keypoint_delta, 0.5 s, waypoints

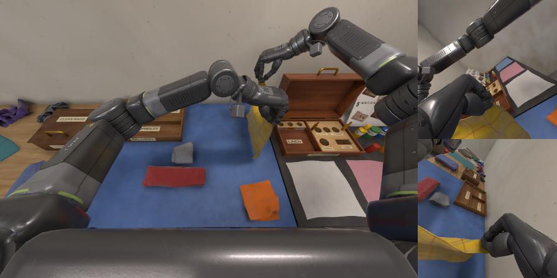R 212 326 527, -13 99 4, -95 -14 29, 0, tips 14 40 124, 21 47 124, 4 50 125, -13 47 122, -28 49 109. L 208 330 302, 41 91 -1, -91 41 0, 0, tips 13 -43 124, 22 -48 125, 4 -51 125, -13 -47 122, -28 -49 109. Base. Head 0 54. Camera 624, 0 82 58, 100 0 0

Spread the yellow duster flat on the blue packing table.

R548501501499500499499500499t503521491i499491496m501494497r500500500l500500500 L545504500507497500506496500t504479491i498511495m500506498r500500500l500500500 B500500500
